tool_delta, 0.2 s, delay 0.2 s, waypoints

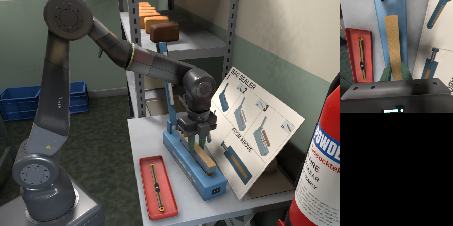R 79 509 651, 0 100 0, 91 0 40, 25. Camera 609, -1 50 87, 100 1 0

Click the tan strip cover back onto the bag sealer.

R503499500500500500487
